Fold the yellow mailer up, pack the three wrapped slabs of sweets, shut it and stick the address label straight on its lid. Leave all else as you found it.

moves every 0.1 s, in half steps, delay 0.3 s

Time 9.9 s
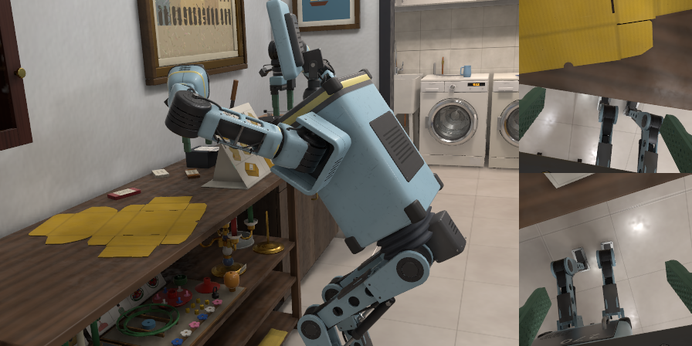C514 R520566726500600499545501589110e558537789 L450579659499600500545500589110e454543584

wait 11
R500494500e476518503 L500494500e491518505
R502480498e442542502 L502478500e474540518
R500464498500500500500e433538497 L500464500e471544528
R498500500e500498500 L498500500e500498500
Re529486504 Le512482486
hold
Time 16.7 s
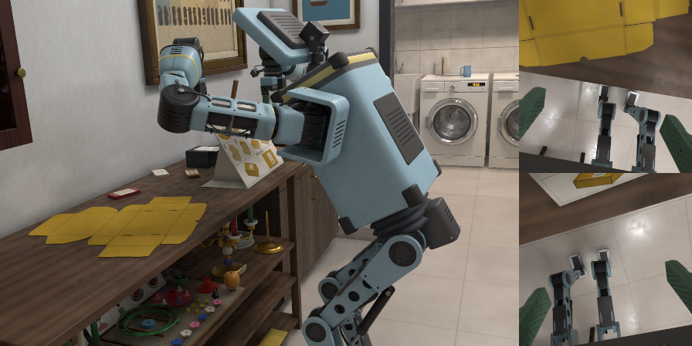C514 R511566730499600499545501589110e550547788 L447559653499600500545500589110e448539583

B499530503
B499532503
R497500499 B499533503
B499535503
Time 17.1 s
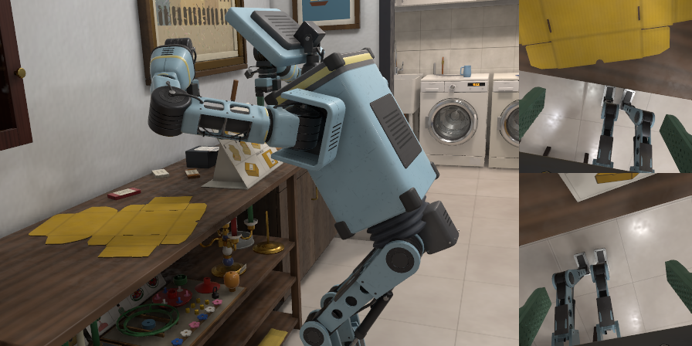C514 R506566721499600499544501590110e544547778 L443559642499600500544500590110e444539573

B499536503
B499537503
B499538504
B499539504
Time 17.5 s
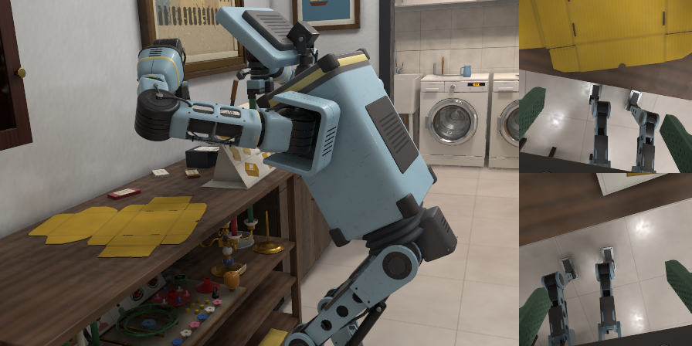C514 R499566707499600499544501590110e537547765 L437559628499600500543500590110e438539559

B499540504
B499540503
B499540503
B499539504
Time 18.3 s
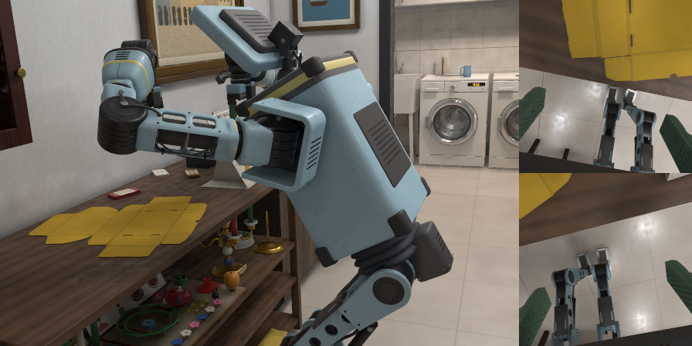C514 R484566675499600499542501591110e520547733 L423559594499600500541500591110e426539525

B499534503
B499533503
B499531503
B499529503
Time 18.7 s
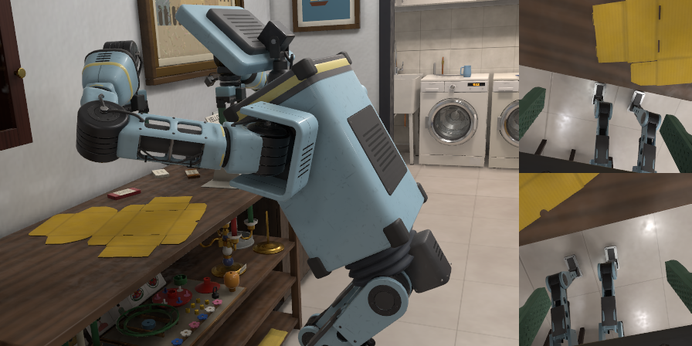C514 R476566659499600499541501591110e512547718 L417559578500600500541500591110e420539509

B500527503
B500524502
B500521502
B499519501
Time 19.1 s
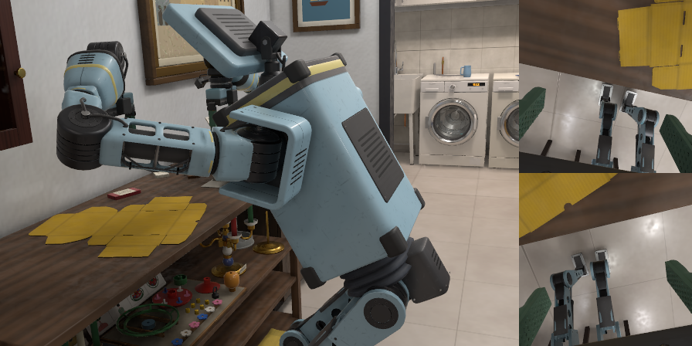C514 R471566646499600499540501592110e506547705 L411559564500600500540500592110e416539495

B499516501
B500513501
B500510501
B500507501
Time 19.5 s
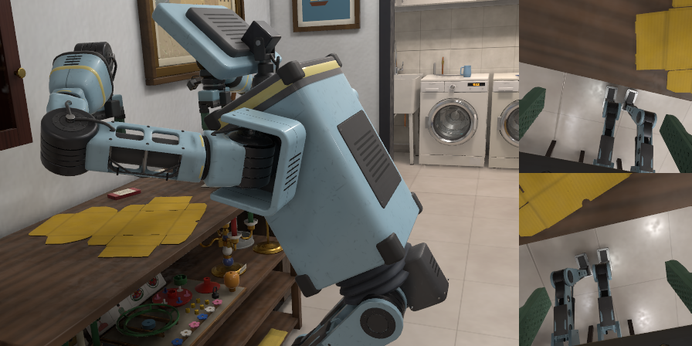C514 R466566637499600499539501592110e502547696 L408559555500600500539500592110e413539486

hold
hold
hold
hold
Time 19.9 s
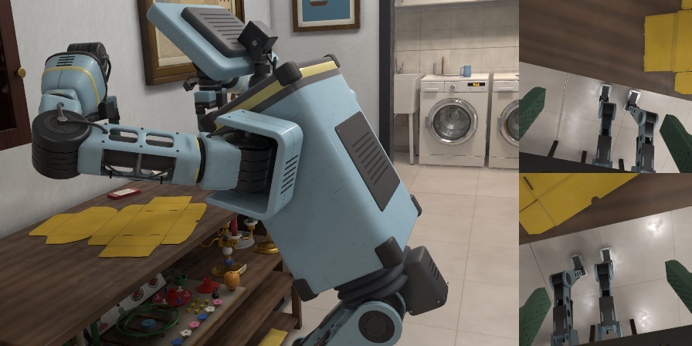C514 R464566632499600499539501592110e499547692 L406559550500600500539500592110e411539481

hold
hold
hold
hold
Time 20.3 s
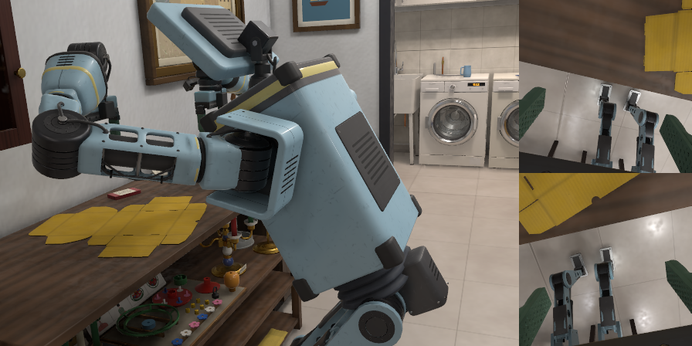C514 R464566632499600499539501592110e499547692 L406559550499600500539500592110e411539481

R463526511501494502500e506496504 L519522531500474500494e502480513
R426552522503488505500e512492501 L540546561500448500488e505458524
R411564532502488508500e508488503 L548556577500438500500e505450538
R411564532502488508500e501486497 L547554575500438500493e500466551
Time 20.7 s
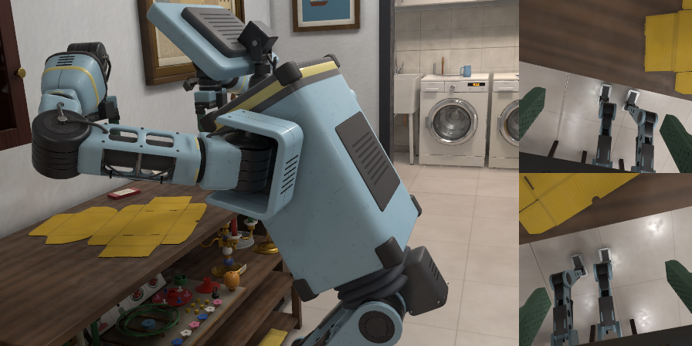C514 R464566632499600499538501592110e499547692 L406559551500600500537500593110e411539481

R410564530502486508500e488502493 L549556574500436500500e495486563
R407564529504486509500e475520490 L549556574500436500494e494494570
R409564528504486509500 L547554575502438499500
R409564528502486508500 L547554575502438499494
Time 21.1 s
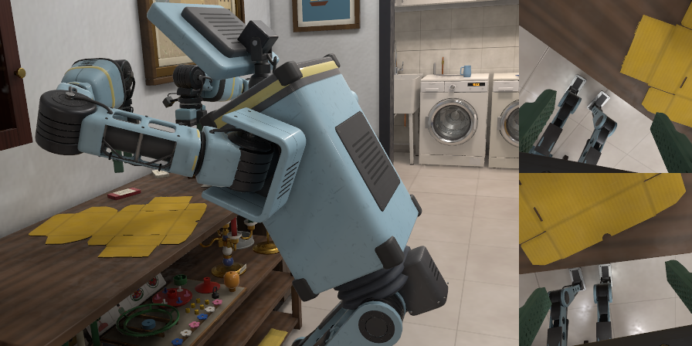C514 R445580638495600500530501595110e500545692 L417571567499600499493500600091e412531489

R409564528502486508500 L549556574500436500500
R409564528503486510500 L547556575501438502493
R411564527504486509500 L546554573501438502500
R417560526503488507500 L546554573500438500494e515508582
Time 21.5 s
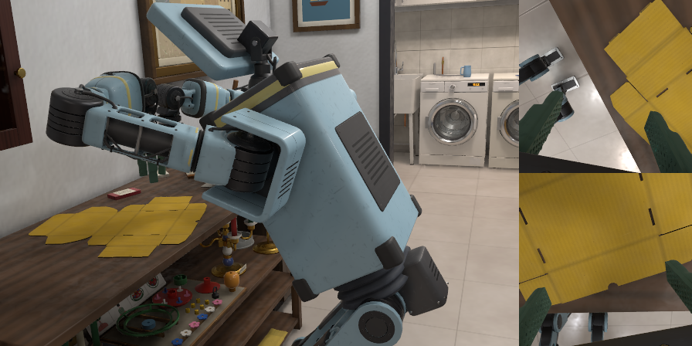C514 R425593644489599501520501598110e494551689 L427583583500600500448500585079e411531505

R446538517 L549554574502438499500e521508585
L549554574502438499494
L548554572501438502500
R500500500501498502500 L544550568501442502500
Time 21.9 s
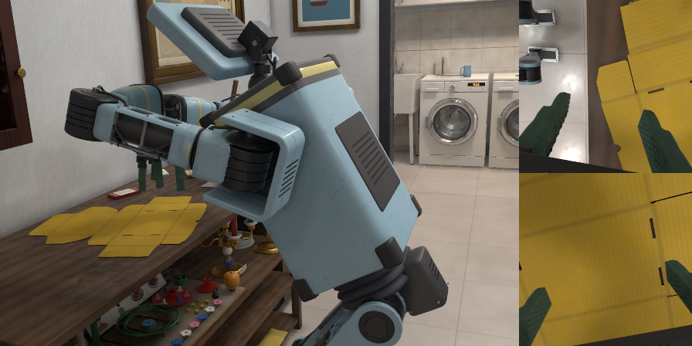C514 R407606650484599502511500599110e486557683 L437595599500600499415500553066e413532524

L528532544502462499500
hold
hold
R501500497
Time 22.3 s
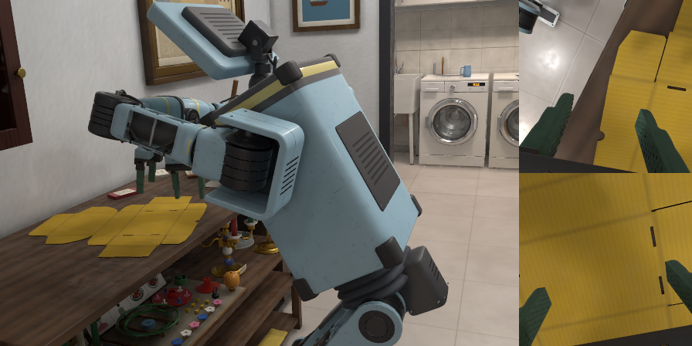C514 R406606650483599502510500599110e485558683 L447606614500600499401500513060e419536542

R500504500
R498528501
R496552500
R496566500
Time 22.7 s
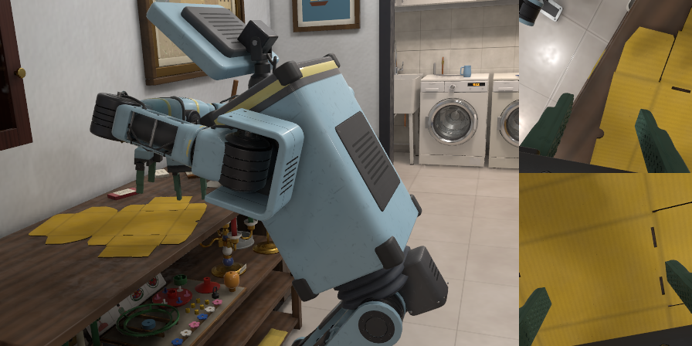C514 R406606650483598502510500600110e485558683 L447607614501600500401501510060e420537543

R496566500
R498572501
R498576501
R500562500
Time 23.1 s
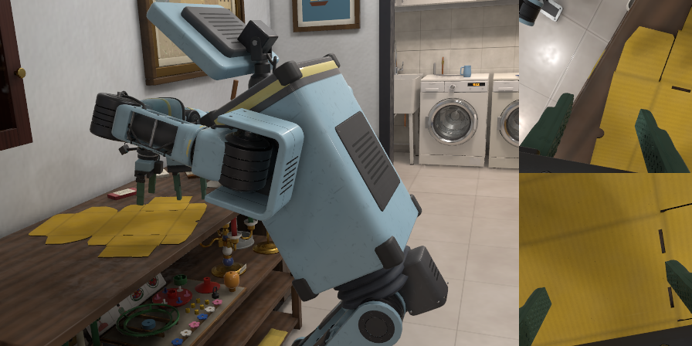C514 R405617650483599502510500599110e485562682 L447607614501600500401501510060e420537543

R500538500 L499502498498500501497
R500520500 L497508493498504501500
R501516497500502500500 L493514481500508500496
R499516489502504499500 L487516464502510499500
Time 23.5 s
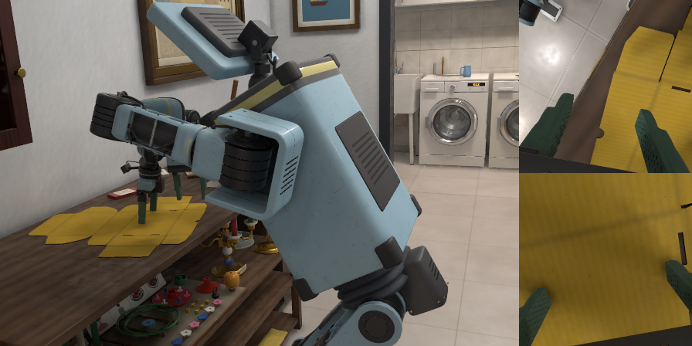C514 R405631650483599502510500599110e485570681 L447607614501600500401501510060e420537543

R498514477502508499500 L483514451500512500496
R498514463504510498500 L481512442500512500500
R499514456504512498500 L480510436500512500495e478492442
R499516452504512498500e476502478 L479512433500514500500
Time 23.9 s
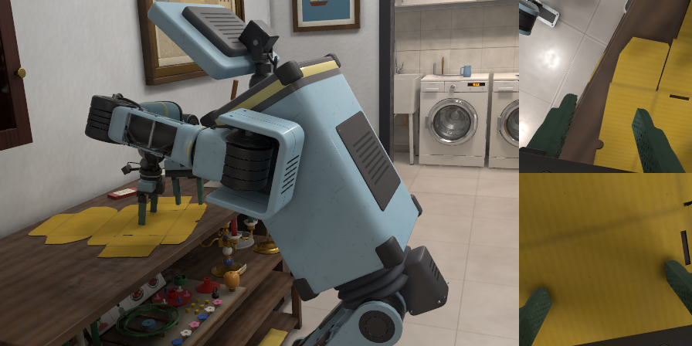C514 R405631649482598501512501599109e485571681 L446609609500600500401500516050e418538540

R498514450502512499500 L479512433499514498496
R496514446504514498500 L477510433499514498500
R498514445504514498500 L478512435500514500496
R498514445504514498500 L479512442500512500500
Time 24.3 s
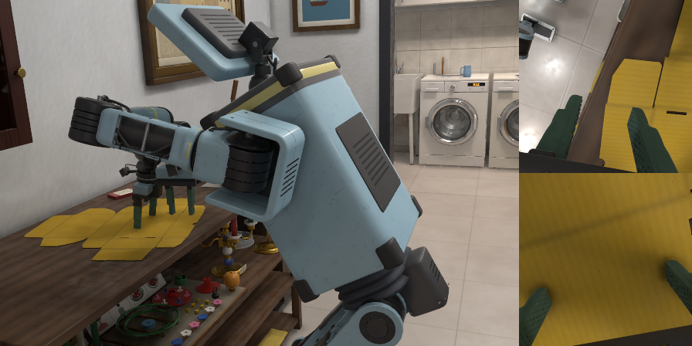C514 R404631641483598502520502598109e482571678 L442612595500600500403500526041e413537528

R498514445504514498500 L481512447499512498500
R497514448502512499500 L482510453499510498500
R498514454504512498500 L486506462500508500500
R499514461504510498500 L491504478
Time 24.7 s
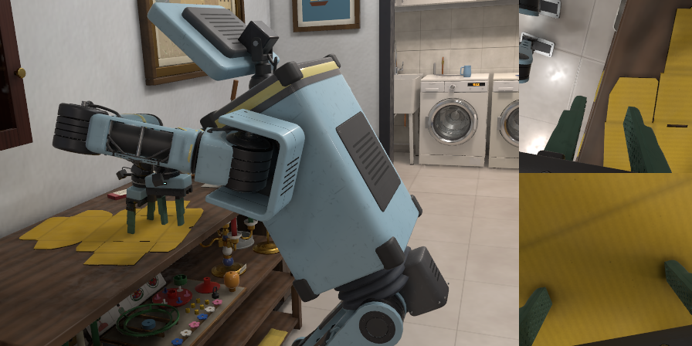C514 R404631630483598504530501595109e477571673 L437614582500600500406500535037e409538514

R500514467504508498500 L497502493498502501497
R501514479 L498500501498500501497
L498500501
hold
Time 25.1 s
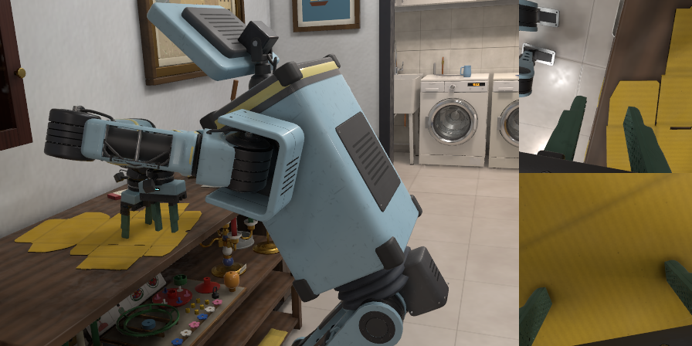C514 R403631622483598505538502593109e473572668 L435615575500600500408500540037e408540505

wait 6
L496502500
hold
hold
L500500500
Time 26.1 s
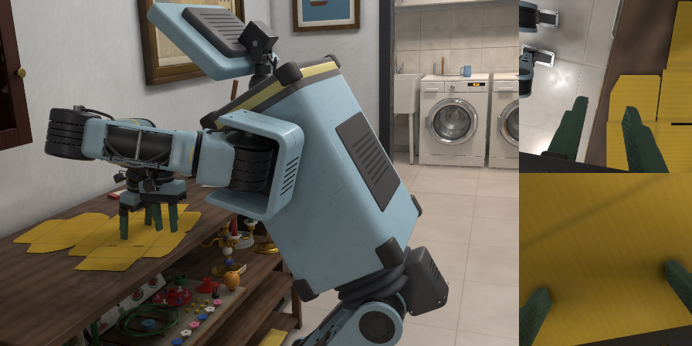C514 R403631620483598506539502592109e472572666 L435615575500600500408500540034e408539506

hold
R504520498
R503524496
R501526488503500496500 L498500492
R498526477 L498502483
R496526464 L499502479
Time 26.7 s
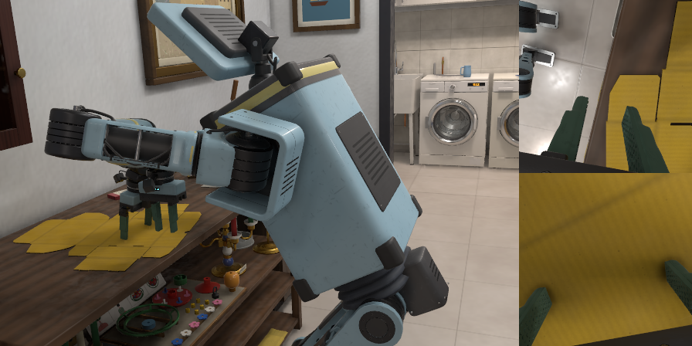C514 R403631620482598506539502592109e472572666 L435615575500600500408500540034e408540506

R496526455 L499500479
R496526455503500496500 L497500479
R496526455503502496500 L499500480
R497526461503506496500 L499500480
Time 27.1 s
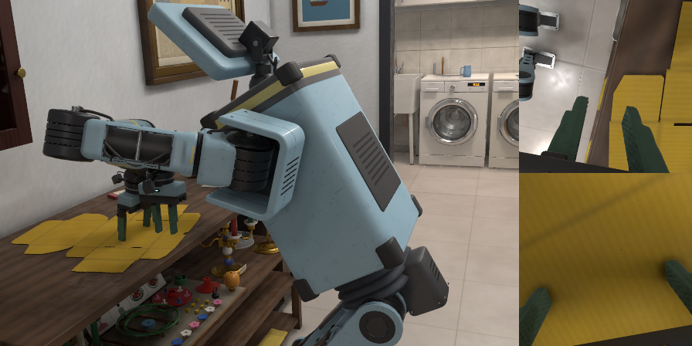C514 R402631616482598506539502592109e470572664 L435615572500600500408500540034e408540503

R499526470503510496500 L498502481e501492479
R500526478503514496500 L497502488
R500526487503518496500
R501526493503520496500
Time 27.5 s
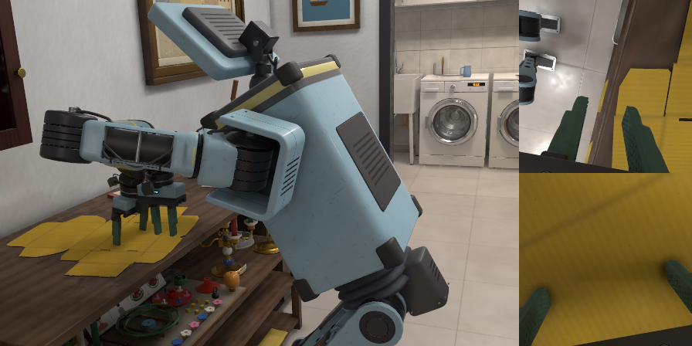C514 R401631609482598506542502591110e467572658 L435615567499600500408500540034e408540499

R503526496502522495500 L497502499
R502526499503522496500
R500526500503520496500
R499526503504516498500
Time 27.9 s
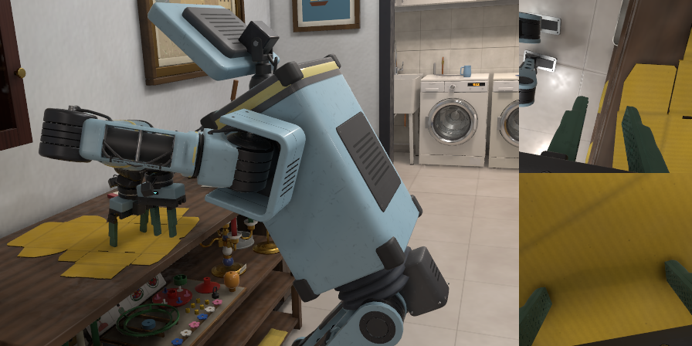C514 R401631606484598508552502585109e466573655 L435615566499600500408500540034e409539497

R499526503504514498500
hold
R500526504
hold
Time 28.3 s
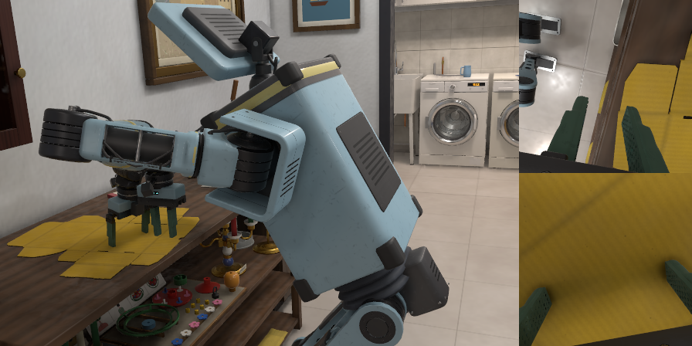C514 R401631606485598509560502580110e465573654 L435615566499600500408500540034e409539497

hold
hold
hold
L496502502
L495502503
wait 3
R494526492 L496502491
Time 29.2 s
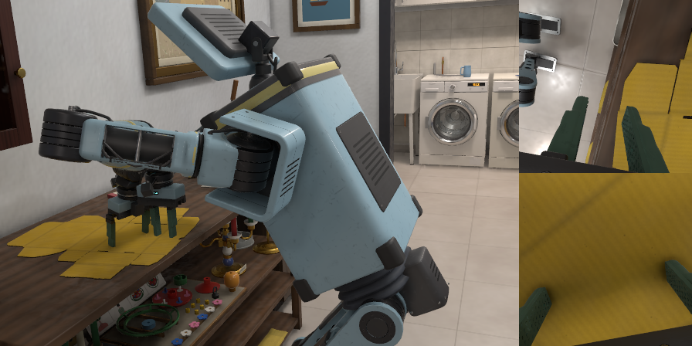C514 R401632606485598509561502580110e465573654 L435615566499600500408500540034e409539497

R490526478 L492502484
R484526468 L490502480
R487526464 L490502480
R490526469 L490502480
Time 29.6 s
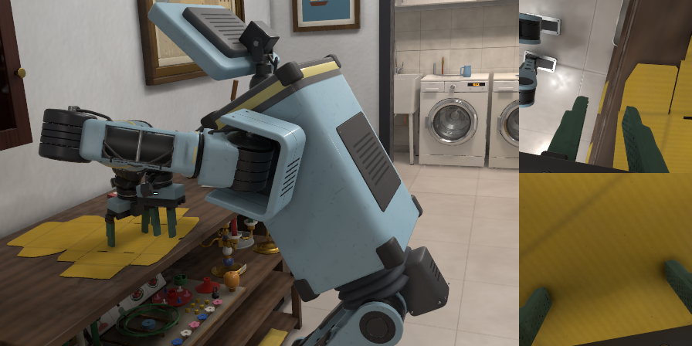C514 R400631604485598510562502579109e464573652 L435615565499600500408499540034e409539496

R497502499500500500500 L496502502
hold
R496502502 L501500506
hold
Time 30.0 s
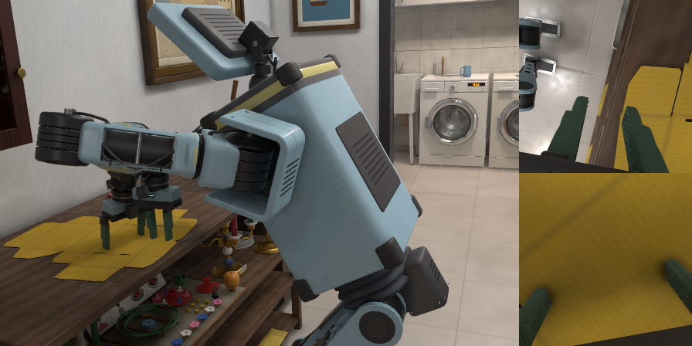C514 R398632601485598510562502578110e463573649 L434616561499600500408500540034e409539492

hold
R499490516500490500500
R499478529501478497500 L500504504500498500484
R499480538501470497500 L502514523500494500500
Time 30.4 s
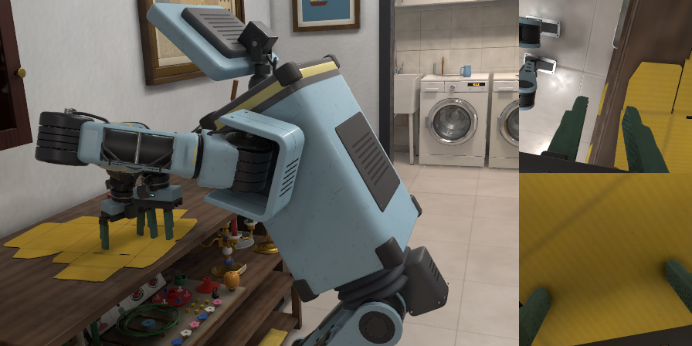C514 R398631601485598510562502578110e463573649 L434615563500600500408500540034e409539493

R500490542499468498500 L505524542500488500500
R498498547499466498500 L505530553500484500500
R497500544502468499500 L505532551500484500482
R499512534502474499500e505498515 L503548539500490500500e497524548
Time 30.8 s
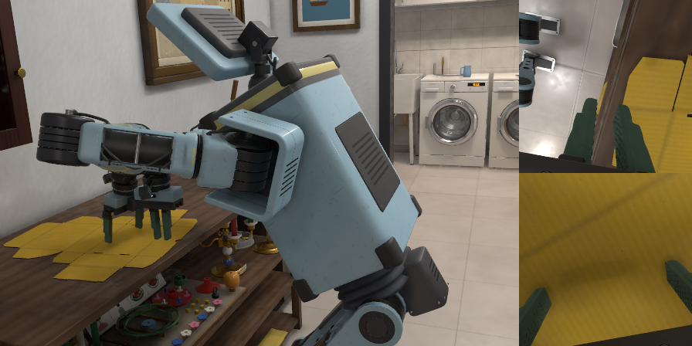C514 R398628607484598508548501588110e464570653 L434617566500600500407500537018e409540495

R500522522499480498500e511510514 L502562523502494499500e497532535
R502526513e509518509 L501558511
R502526504500498500500 L500542504
R500522500 L500520500
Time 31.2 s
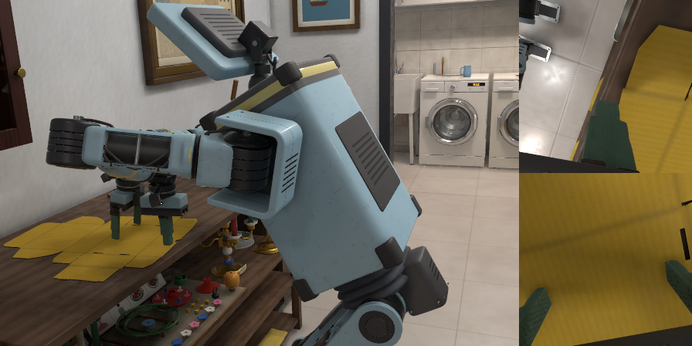C514 R397629616483598505528500596110e467570660 L435626576500600499404500528000e407545507

R500526500
hold
hold
R501530502 L490506503
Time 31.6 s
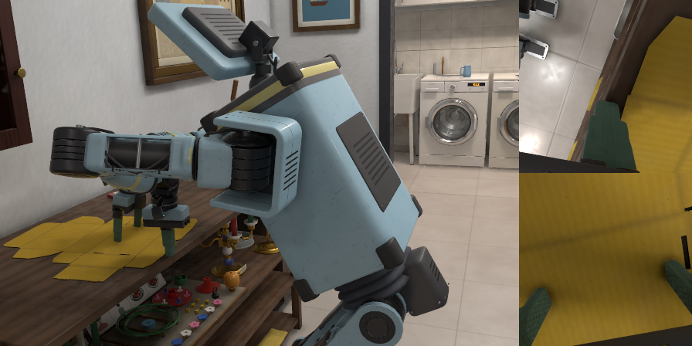C514 R397631617482598503526502597109e469572661 L435633577500600501404500527000e407550510

R501532502 L482506504
R500534500 L480504505
L484502503501498502500
L489500501503500510500
L489496501505500520500
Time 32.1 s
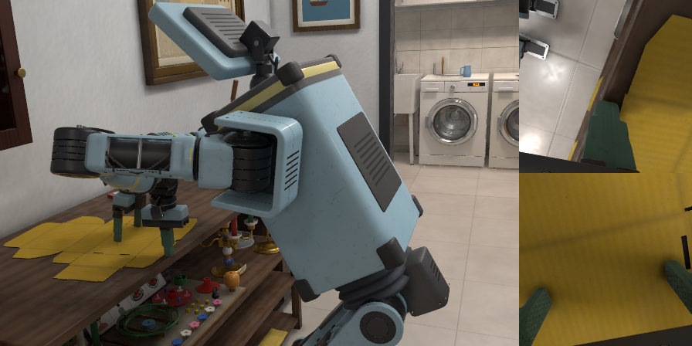C514 R397631617482598503526502597109e469572661 L434633577500600500404500527000e407550510

L489494501507500528500
L487492502508500534500
L487492502509500538500
L484490503509500538500e506478531
